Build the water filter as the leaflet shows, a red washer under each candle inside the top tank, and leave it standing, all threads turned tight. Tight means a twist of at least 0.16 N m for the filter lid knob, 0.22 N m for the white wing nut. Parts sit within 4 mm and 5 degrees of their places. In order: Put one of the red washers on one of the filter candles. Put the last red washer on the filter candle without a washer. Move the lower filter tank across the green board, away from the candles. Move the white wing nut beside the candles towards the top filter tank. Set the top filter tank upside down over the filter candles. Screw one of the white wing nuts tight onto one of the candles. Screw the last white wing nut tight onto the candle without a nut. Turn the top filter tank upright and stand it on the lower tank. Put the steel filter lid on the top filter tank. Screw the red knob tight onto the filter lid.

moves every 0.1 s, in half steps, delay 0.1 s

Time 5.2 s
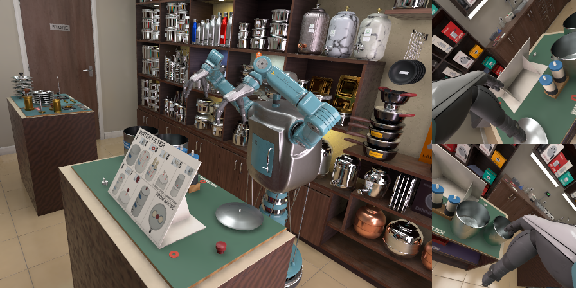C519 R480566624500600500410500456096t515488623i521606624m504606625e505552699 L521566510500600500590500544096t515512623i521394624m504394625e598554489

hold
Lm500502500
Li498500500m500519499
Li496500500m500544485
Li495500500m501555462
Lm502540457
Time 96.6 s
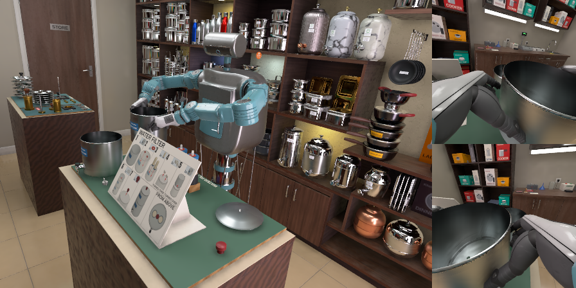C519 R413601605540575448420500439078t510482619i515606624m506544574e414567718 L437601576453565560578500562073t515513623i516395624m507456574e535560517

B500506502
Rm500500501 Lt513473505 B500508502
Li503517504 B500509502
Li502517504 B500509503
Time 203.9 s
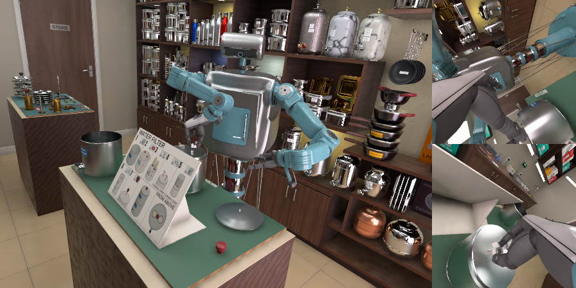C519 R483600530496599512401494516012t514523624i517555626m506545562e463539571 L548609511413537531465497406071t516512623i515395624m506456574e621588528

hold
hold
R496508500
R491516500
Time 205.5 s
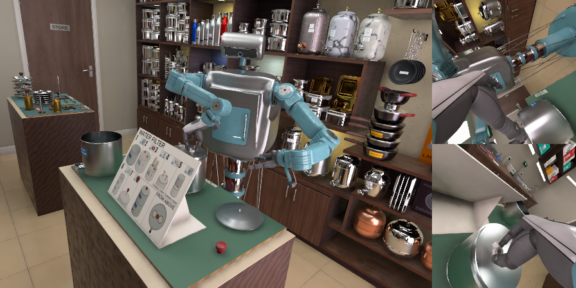C519 R482605530496599512401494516013t515522625i516554626m507545562e461544571 L548609511413537531465497406071t516512623i515395624m506456574e621588528

R500502500t501508499
R500506500
R500510500
R500510500
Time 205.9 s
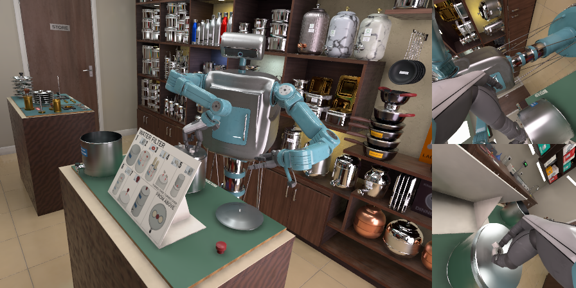C519 R482606530496599512401494516013t514522625i516555626m507544564e461544571 L548609511413537531465497406071t516512623i515395624m506456574e621588528

hold
R500502500
hold
hold
hold
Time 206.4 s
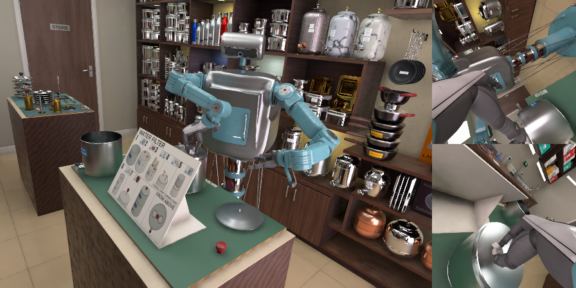C519 R482607530496599512401494516013t514522625i516555626m507544564e461545571 L548609511413537531465497406071t516512623i515395624m506456574e621588528

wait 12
R500504504496500498500t501506499i501494498m500500501e487512502
R501504507490498497500t500502500i500498500m500500501e477514506
R502504510488492496500t500499500i500501500m500500499
R502504508488484496500t500498500i500501500m500500499
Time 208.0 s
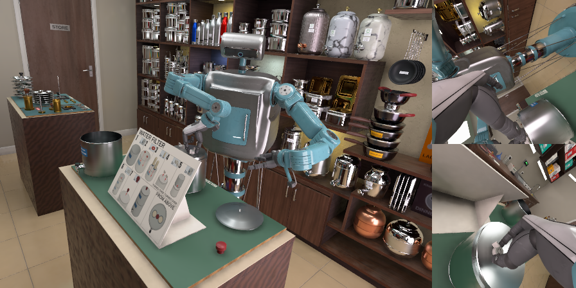C519 R482607530497600509401496515013t515522625i516555626m507544565e459546572 L548609511413537531465497406071t516512623i515395624m506456574e621588528

R506502510489472494500t500498500i500502500e472472515
R507500513489462494500t500498500i500503500e473456517
R510500519495456497500t500495500i499508499m500500502e478460516
R512500520498454499500t500492500i499519498e482474513
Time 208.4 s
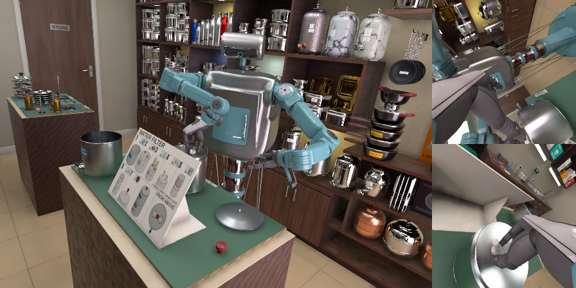C519 R483608532500600500400500496017t515519625i516558626m507544564e453541575 L548609511413537531465497406071t516512623i515395624m506456574e621588528

R515500519500454500500t500488500i499526497m500499507
R515498519500454500500t501486499i500522499
R517498518500456500500t500487499i500513500m500500506
R520500518500460500500t500493499i500505501m500500504
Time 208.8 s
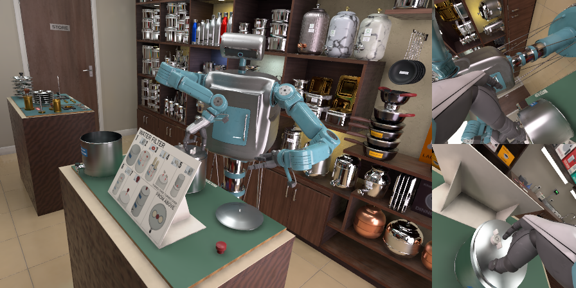C519 R486608536500600499407500463041t515507625i515583624m507543570e449536578 L548609511413537531465497406071t516512623i515395624m506456574e621588528

R523502512501464498500t500499500
R523500508503468499500t500503500e492508502
R521500502500478500500t500504500
R524500497500486500500t500504500i501497501
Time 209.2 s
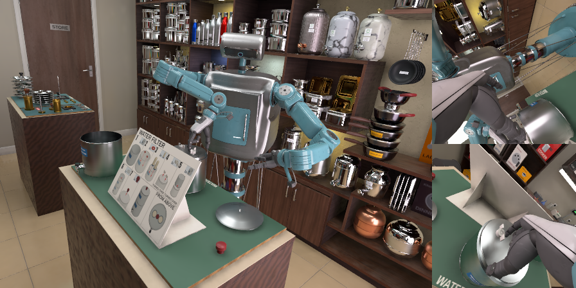C519 R490608539500600500420500440050t515502624i514591625m507543574e446536579 L548609511413537531465497406071t516512623i515395624m506456574e621588528

R526500489500492500500i503495501
R525500484i504493501
R524500481499496497500i505491501
R524500476i506489502
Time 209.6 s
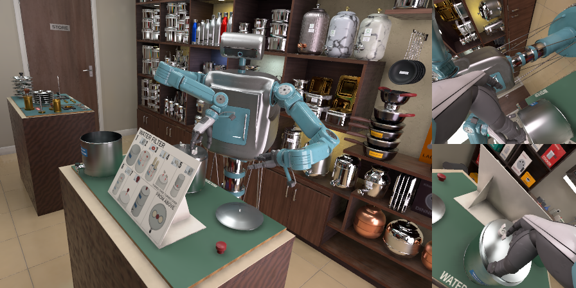C519 R493608539499600500423499436049t515505624i511595624m507543574e448536578 L547609511413538531465497406071t516512623i515395624m506456574e621588528

R523500474i507487502
R524498472i507485502
R525500475i508484502
Ri508480502
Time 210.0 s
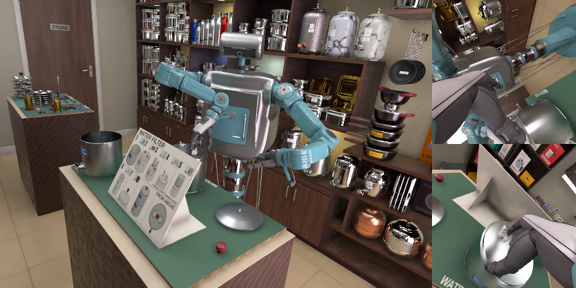C519 R493607536499600500422499437050t515505624i511598624m507543574e450537577 L547609511413538531465497406071t516512623i515395624m506456574e621588528

R517500498i507478502
Ri508477501
Ri507475501
Ri507475501
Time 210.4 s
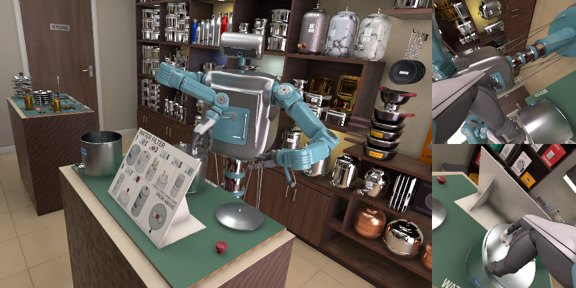C519 R493607534499600500423499436049t515506624i513596624m507543574e450537577 L547609511413538531465497406071t516512623i515395624m506456574e621588528

Ri507474500
Ri507473500
R517500493i506472500
R512500486i506472500
R503502486i506472499
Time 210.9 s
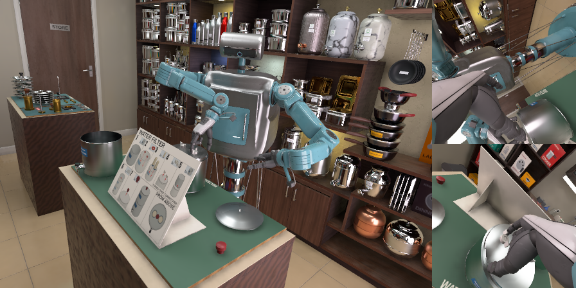C519 R492607534499600500423499437047t515506624i515592625m507543574e450537577 L547609511413538531465497406071t516512623i515395624m506456574e621588528

R494502490
R488502498
R485502510i504484498
R488502523i503489499
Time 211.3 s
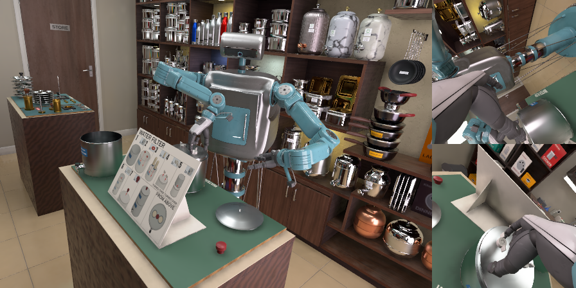C519 R489607532499600500424499435040t515506624i519578626m507543574e446536579 L547609511413538531465497406071t516512623i515395624m506456574e621588528

R493502530i501494499
R502502535i500498500
R510502537i498499500
R522502532i498499500
